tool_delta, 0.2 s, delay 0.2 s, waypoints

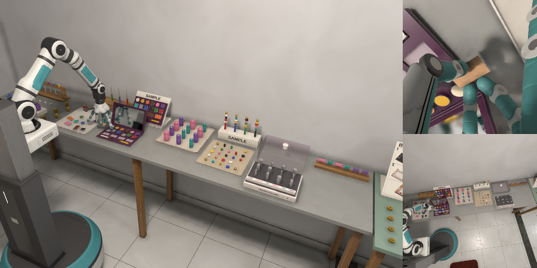R -611 1161 1880, 0 100 1, 41 -1 91, 18, tips 0 -17 146, 97 -31 142, 10 14 146, -10 14 146, -89 -29 145. Base. Camera 1219, 2 55 84, 100 -4 0

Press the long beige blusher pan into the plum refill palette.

R464471501501499502486t500507496i505498497m497494497r503494497l500500500 B500501500
